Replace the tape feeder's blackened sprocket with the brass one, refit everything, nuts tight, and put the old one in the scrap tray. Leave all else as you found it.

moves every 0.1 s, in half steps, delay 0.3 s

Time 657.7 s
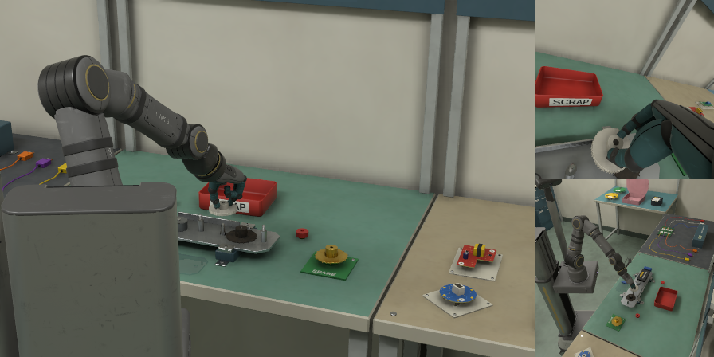C523 R480684658485594531590500544009t514523604i513552606m506537555e428602573

R618506585t500508498i501492498
R603536574t500510498i501491498m500500499
R582572558t501510498i502489497
R552604538t501511497i502488496
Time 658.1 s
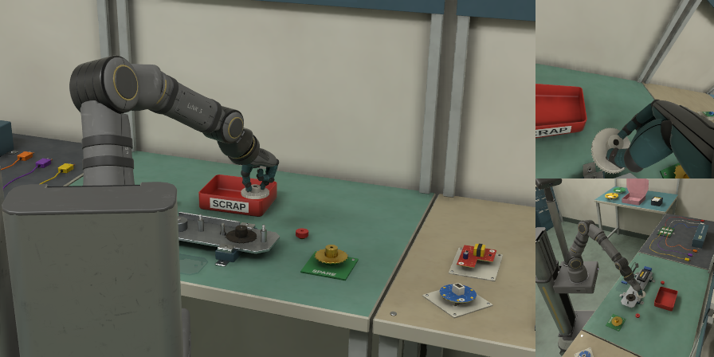C523 R498682671485594531590500544009t513523604i513552606m506537555e438607586

R528616520t501512497m500501499
R511604506
R502580501
R500548500t501510497i502490497
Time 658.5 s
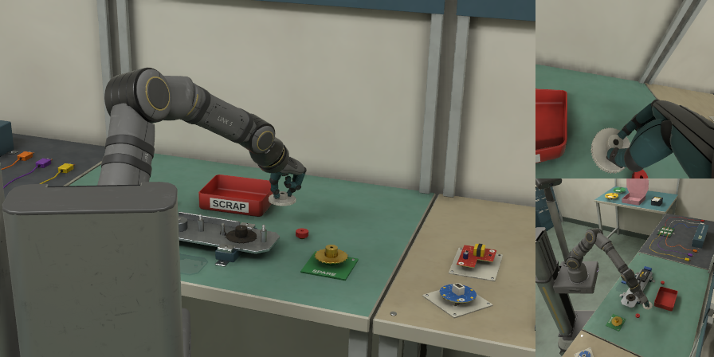C523 R508695678484594531590500544009t513523604i513551606m506538554e448615597

Rt501507498i501494498
Rt500506499i500495499m500499501
Rm500499502
hold
